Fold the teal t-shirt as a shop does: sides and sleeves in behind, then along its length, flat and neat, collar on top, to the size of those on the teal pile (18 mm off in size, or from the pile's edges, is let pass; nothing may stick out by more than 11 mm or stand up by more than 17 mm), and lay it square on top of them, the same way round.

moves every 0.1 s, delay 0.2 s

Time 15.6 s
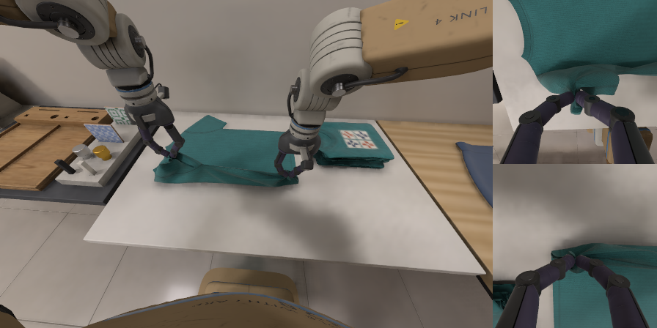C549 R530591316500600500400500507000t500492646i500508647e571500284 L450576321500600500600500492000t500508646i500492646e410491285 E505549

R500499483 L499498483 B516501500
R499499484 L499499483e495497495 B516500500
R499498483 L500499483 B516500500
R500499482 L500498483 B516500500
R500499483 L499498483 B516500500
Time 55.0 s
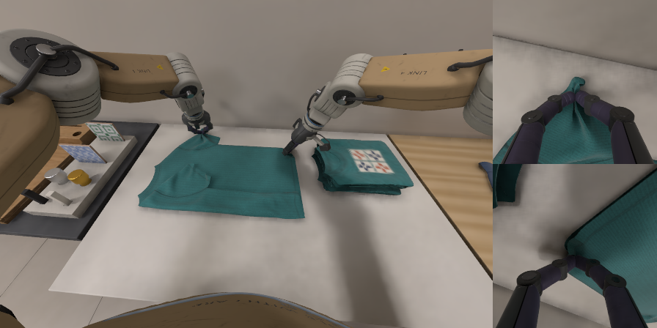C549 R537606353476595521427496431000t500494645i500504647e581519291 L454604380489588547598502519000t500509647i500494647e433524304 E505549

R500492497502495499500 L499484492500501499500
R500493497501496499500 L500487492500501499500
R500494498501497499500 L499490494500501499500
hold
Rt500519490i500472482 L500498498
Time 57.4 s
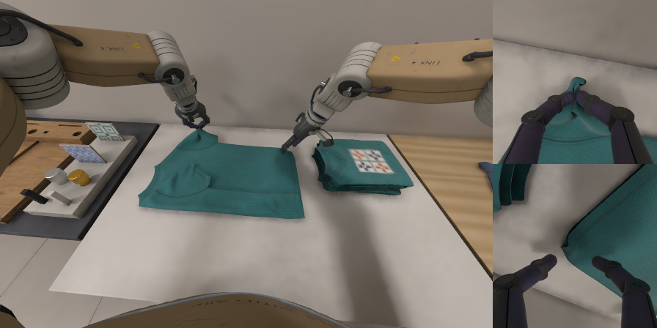C549 R538602353476595522423495437045t500469646i500530647e582517291 L454595377492588547599500516000t500509647i500494647e427516303 E505549

R500503498i500499500
R500504498500501500500t500501500
R500506498t500501500i500499500 L500499498
R500507498t500501500
R501507499
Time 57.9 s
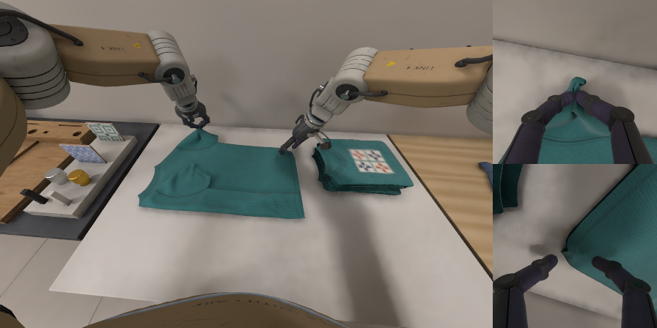C549 R538604354476595522419493441043t500470646i500529647e582519291 L454595377492588547599500516000t500509647i500494647e427516303 E505549

R501505499
R500502498
hold
R500502498
Rt500500501
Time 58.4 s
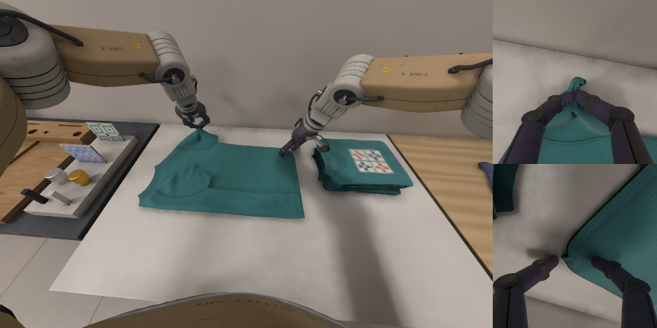C549 R538606354477595522419494441041t500471646i500529647e582521292 L454595377492588547599500516000t500509647i500494647e427516303 E505549

hold
R499502498500500500500
R499502498501501499500t500499501
R499502497501501498500
R499501497501501498500t500498501
hold
R500501498
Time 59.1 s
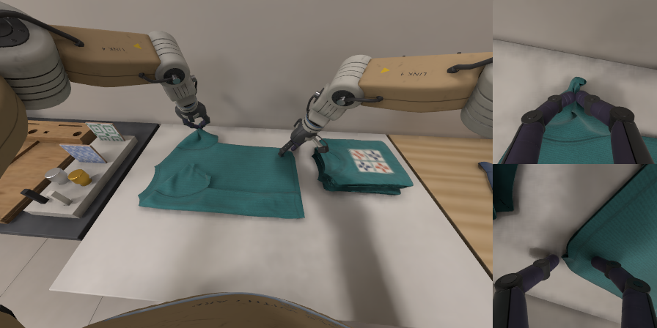C549 R538607354480595525418498442041t500471646i500529647e581521292 L454596377492588547599500516000t500509647i500494647e427517303 E505549

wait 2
Rt500505500i500495500
R499501497t500506500
R498501497i500495500
R497501496t500506499i500495500
R497501496t500506499i500495500
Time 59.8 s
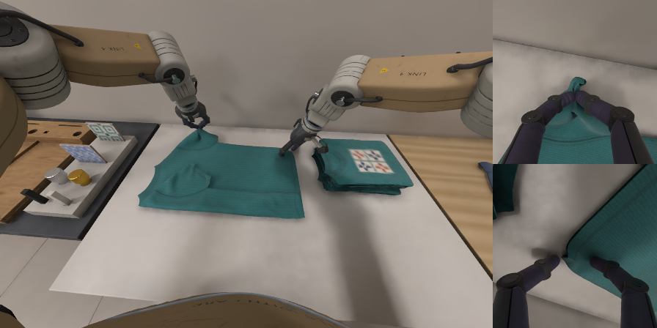C549 R538607354481595525418499443036t500473647i500526647e581520292 L454595377492588547599500516000t500509647i500494647e427516303 E505549

R497501496t500506500i500495500
R497501496t500505500i500495500
R497501496t500505500i500495500
Rt500505500i500495500
R497501496t500505500i500495500
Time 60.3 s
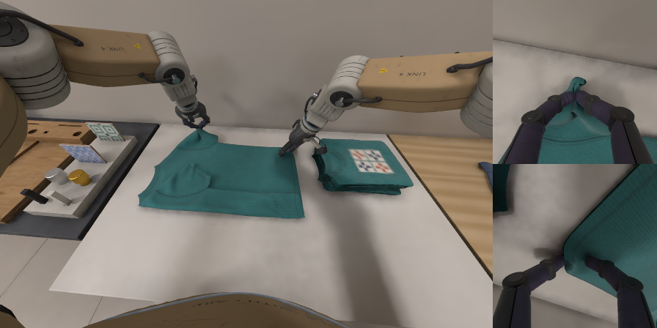C549 R537607353480595525418498443023t500480646i500520647e581520292 L454595377492588547599500516000t500509647i500494647e427516303 E505549

R497501496t500505500i500495500
R497501496t500506500i500495500
R497501496t500506500i500495500
R497501496t500506500i500494500
Rt500506500i500494500
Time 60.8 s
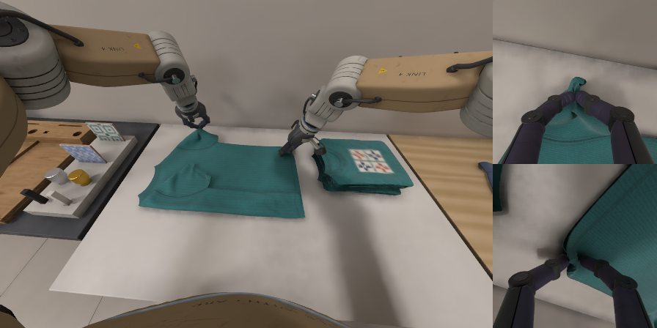C549 R536607352480595525418498443011t500486646i500514647e581520292 L454595377492588547599500516000t500509647i500494647e427516303 E505549

Rt500506500i500494500
Rt500506499i500494499
R499502498t500507499i500497499
Rt500504498i500495498
Rt500513494i500481491
Rt500522487i500467481
Rt500528482i500460472
Ri500460473
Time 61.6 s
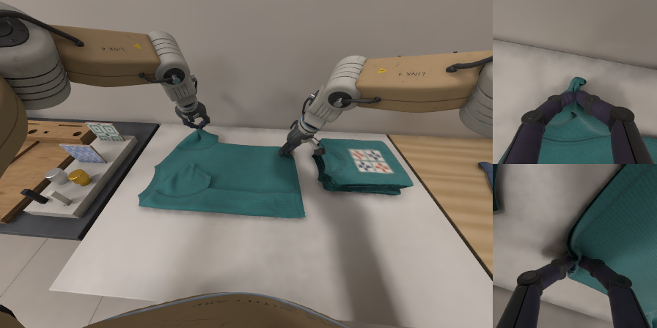C549 R535607352480595525418498443000t500493647i500509647e581520292 L454596377492588547599500516000t500509647i500494647e427517303 E505549

hold
R499501497500499499500 L500497498
R499499497500496499500 L500494496500501500500
R499497497500493499500 L499491493500502500500
R500494497501491499500 L499488490501503500500
R500491497502489498500t500523487i500467480 L499486488501503500500
R501490497502488498500t500517491i500475487 L499485487501503500500
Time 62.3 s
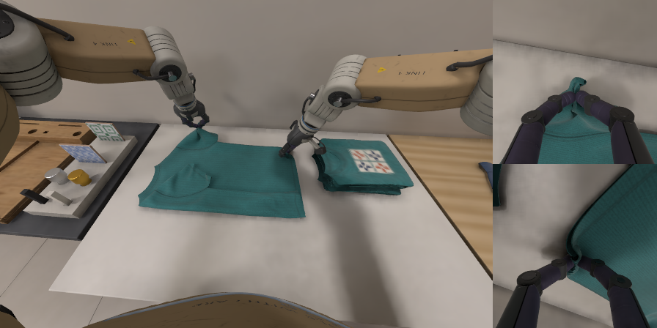C549 R535606351480595524422500437000t500493647i500509647e580519292 L454593375493588548599500514000t500509647i500494647e426515302 E505549

R500490496502487498500t500515493i500478490 L499485485500504500500
R501490496502486497500 L498485483500504500500
R500490495502485497500t500515493e497490497 L498485482501504500500
R500490494502485498500 L498486482501504500500
R500490493501485497500 L499487481500504500500
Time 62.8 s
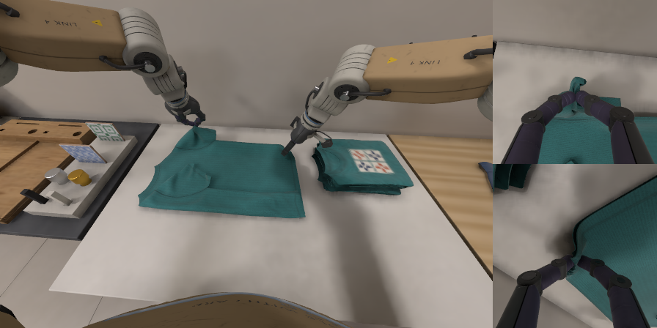C549 R535601350478595522440505420000t500493647i500509647e581515290 L453586368497587550600500507000t500509647i500494647e418508299 E505549

R500491492502485497500 L499488480500504500500
R500492492502485498500e503499499 L498490480500504500500
R500492492502486498500e503501500 L498491480500504501500
R500494491501487498500e500498499 L499492481501504500500
R500495491501487498500 L499494482501504500500
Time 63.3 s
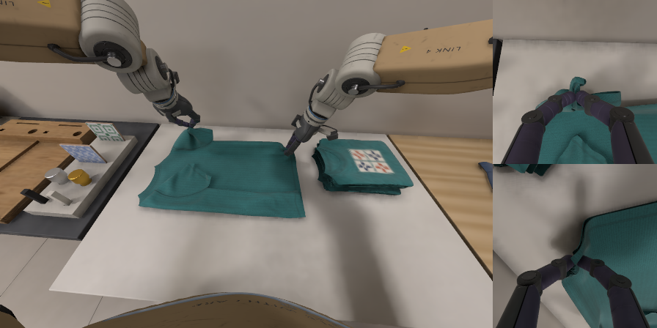C549 R535597347477595519465511407000t500493647i500509647e582511289 L452580358500586551600500500000t500509647i500494647e410503294 E505549

R500496491501488498500 L498495482500504500500
R500497493502490498500 L499496485500503500500
R500498494502492498500 L499497487500502500500
R501499494502493499500 L499499488
R500499494502492500500 L500501489500501500500
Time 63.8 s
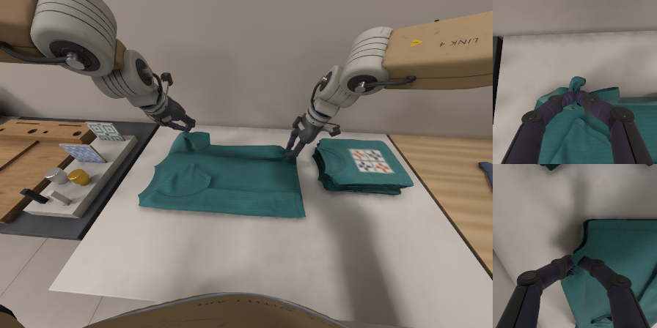C549 R535595343477596517487514402000t500493647i500509647e583508287 L452577349504585553600500493000t500509647i500494647e404501290 E505549

R500500494503491501500 L500503488500502500500
R501500495504490501500 L500505487501502500500
R501501494504489501500 L500506486
R500501493505488501500e512507500 L499507485501501500500
R501501493505487501500 L499509485501502500500
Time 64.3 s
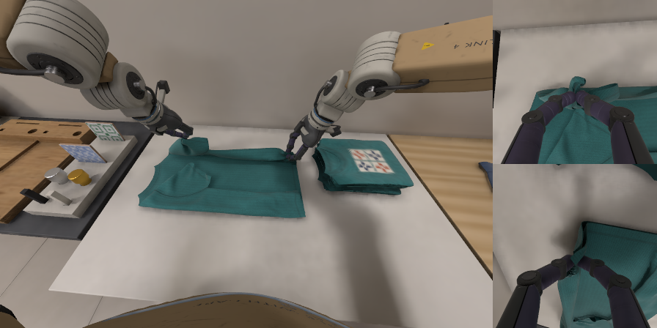C549 R535596341473595518503520402000t500493647i500509647e586507286 L451580343506584553600500490000t500509647i500494647e401501289 E505549

R501502493505487501500 L499511485
R500503493505487502500 L499512485501502500500
R500503494505486502500 L499512485
R501504494506486501500 L500513486501502500500
R501504494506486501500e510511501 L500514487501502500500
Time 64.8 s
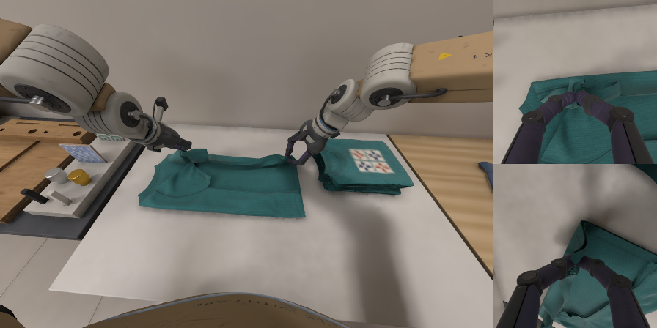C549 R535598338466592520526529408000t500493647i500509647e592509285 L450586336507583555599500487000t500509647i500494647e399503289 E505549

R500504495505487501500e510512501 L500513489501502500500
R501504496505487501500 L500513490
R501503496504488501500 L499513491501501500500
R501503497504490501500 L499512492501502500500
R500503497504491501500 L500510494
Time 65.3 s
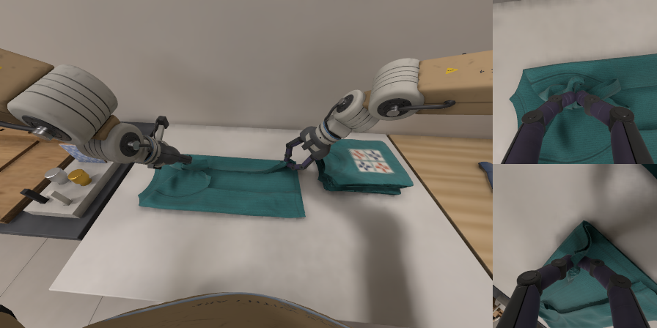C549 R535600335460590519548538421000t500493647i500509647e598513285 L450594330509582556599500484000t500509647i500494647e399507292 E505549

R500502498503493501500 L500508495501501500500
R500500498502496500500 L500504497
hold
R500499499500500500500
hold
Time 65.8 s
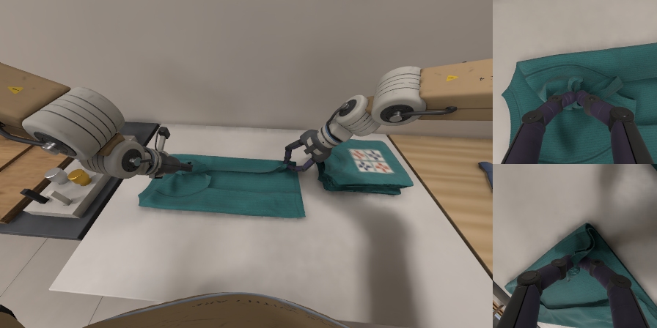C549 R534602335457588519557543430000t500493647i500509647e600514284 L450598328510581557598500482000t500509647i500494647e399511294 E505549

hold
hold
hold
L501498499
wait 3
L500499499
hold
R501499498 L500499498
R501499497 L500499496
R500498496 L500498495499500500500
R500498495 L500498494
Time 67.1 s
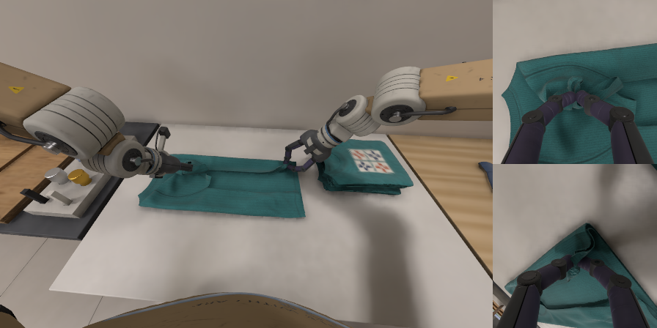C549 R535602335457588519557543430000t500493647i500509647e600514284 L450598328510581557598500482000t500509647i500494647e399511294 E505549

R500498494 L500499493499500500500
R500498494 L500499492498500501500
R500499494 L500498492
R500499494 L500498493499500500500
R500498494 L500499493498500500500
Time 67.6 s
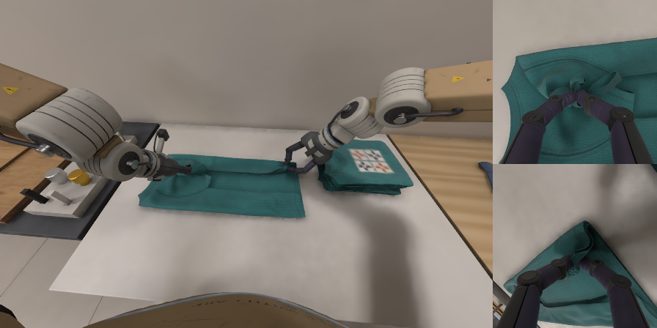C549 R535602333457588519557543430000t500493647i500509647e601514284 L450599325510583555598500482000t500509647i500494647e400510294 E505549

R500498494 L500499493
R501498495 L500499493499500500500
R501499495 L500499494499500500500
R500499496 L500499496
hold
